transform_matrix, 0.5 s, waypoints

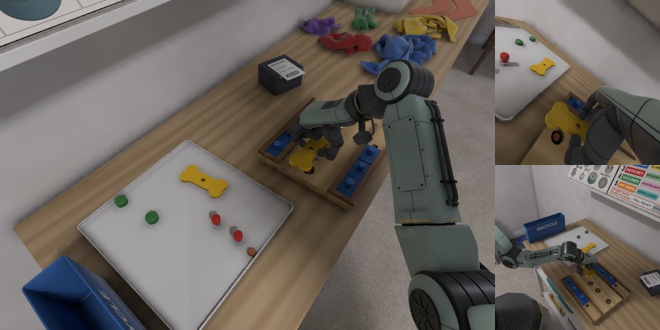R 582 -314 75, 0 0 -100, 99 13 0, 19, tips 22 30 129, 23 82 130, 8 54 76, -14 52 68. Base. Camera 362 101 573, 47 -42 -78, -69 -72 -3
matrix: -0.133 0.991 -0.002 0.582 0.991 0.133 0.003 -0.314 0.004 -0.002 -1.000 0.075; gripper: 0.019; thumb: 0.022 0.030 0.129; index: 0.023 0.082 0.130; middle: 0.008 0.054 0.076; ring: -0.014 0.052 0.068
base: 0.000 0.000 0.000

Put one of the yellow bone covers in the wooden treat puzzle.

matrix: -0.132 0.991 -0.003 0.574 0.991 0.132 -0.003 -0.341 -0.003 -0.004 -1.000 0.058; gripper: 0.004; thumb: 0.022 0.034 0.127; index: 0.023 0.076 0.129
